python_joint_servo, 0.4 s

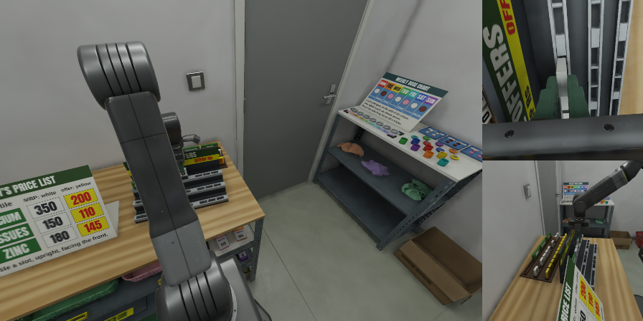R joints -2 41 85 0 54 -80, 571 -44 150, 0 0 -100, -99 13 0, 11. Torso joints 540. Base. Camera -91 -34 733, 68 -31 -66, -41 -91 0
arm.servo_j([-0.040, 0.707, 1.481, 0.003, 0.949, -1.402])
arm.gripper.move(0.011)
torso.move(0.540)
base.move(0.000, 0.000, 0.000)

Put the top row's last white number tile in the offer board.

arm.servo_j([-0.043, 0.721, 1.477, -0.002, 0.952, -1.396])
arm.gripper.move(0.000)
